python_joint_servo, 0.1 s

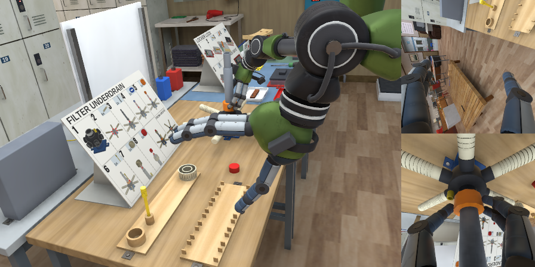R joints 48 -2 83 16 -36 -161, 445 -503 123, 42 21 -88, -42 91 1, 49, tips 0 -34 145, 12 33 146, -12 33 147. L joints 1 -40 141 0 -84 -1, 356 224 316, 83 1 -56, -56 0 -83, 126, tips 0 75 145, 12 -74 147, -12 -74 147. Torso joints 824. Base. Camera 257 630 590, 24 -86 -45, -97 -22 -10
right.servo_j([0.835, -0.035, 1.454, 0.277, -0.631, -2.815])
right.gripper.move(0.049)
right.move_thumb(0.000, -0.034, 0.145)
right.move_index(0.012, 0.033, 0.146)
right.move_middle(-0.012, 0.033, 0.147)
left.servo_j([0.017, -0.705, 2.454, 0.001, -1.469, -0.012])
left.gripper.move(0.126)
left.move_thumb(0.000, 0.075, 0.145)
left.move_index(0.012, -0.074, 0.147)
left.move_middle(-0.012, -0.074, 0.147)
torso.move(0.824)
base.move(0.000, 0.000, 0.000)

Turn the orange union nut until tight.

right.servo_j([0.821, -0.046, 1.466, 0.208, -0.620, -2.721])
right.gripper.move(0.035)
right.move_thumb(0.000, -0.031, 0.145)
right.move_index(0.012, 0.031, 0.146)
right.move_middle(-0.012, 0.031, 0.147)
